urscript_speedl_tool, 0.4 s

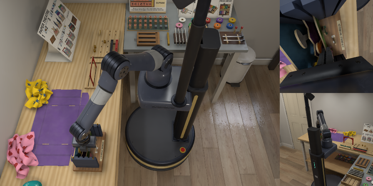R -271 1208 460, -2 100 0, 100 2 -2, 3. Base. Camera 1293, 0 83 56, 100 0 0

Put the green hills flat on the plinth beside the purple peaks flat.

speedl(in_tool([0.000, 0.001, 0.001, 0.00, 0.00, 0.00]), a=5)
rq_move(213)
set_base([0.000, 0.000, 0.000])
